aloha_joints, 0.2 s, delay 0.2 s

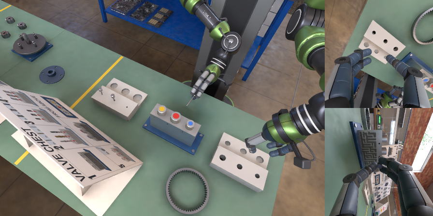R joints -69 -10 83 -52 -71 89, 404 27 933, 100 -9 -2, 2 8 100, 2, tips 0 -11 146, 12 8 147, -12 8 147. L joints 13 8 102 36 -95 115, 527 266 1002, -1 3 -100, 51 -86 -3, 33, tips 0 25 146, 12 -24 147, -12 -24 147. Torso joints 775. Base. Camera 832 112 1490, -48 -24 -84, -50 87 4
[0.233, 0.134, 1.774, 0.631, -1.653, 2.003, 0.26, 0.000, 0.025, 0.146, 0.012, -0.024, 0.147, -0.012, -0.024, 0.147, -1.213, -0.171, 1.452, -0.906, -1.234, 1.557, 0.01, 0.000, -0.011, 0.146, 0.012, 0.008, 0.147, -0.012, 0.008, 0.147, 0.775, 0.000, 0.000, 0.000]

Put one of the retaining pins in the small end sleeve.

[0.234, 0.134, 1.774, 0.631, -1.653, 2.003, 0.26, 0.000, 0.026, 0.146, 0.012, -0.025, 0.147, -0.012, -0.024, 0.147, -1.175, -0.111, 1.315, -1.041, -1.141, 1.516, 0.00, 0.000, -0.007, 0.144, 0.012, 0.005, 0.146, -0.012, 0.005, 0.146, 0.775, 0.000, 0.000, 0.000]
